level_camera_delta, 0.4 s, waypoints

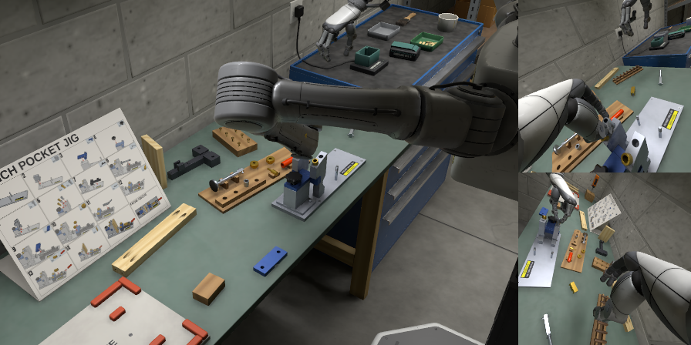R 237 684 1552, 0 100 1, -93 0 -37, 51, tips 13 17 134, 25 85 136, 7 85 135, -11 44 71. L 112 781 1213, 17 96 24, 40 16 -90, 3, tips 16 -37 134, 17 -63 135, 7 -49 67, -11 -47 60. Base. Camera 1806, 0 59 81, 100 0 0

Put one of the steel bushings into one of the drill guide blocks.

R500500500500500500499t500499500i500500500m500500500r500500500 L501503501500500500497t505483494i503517493m500500500r500500500 B500500500
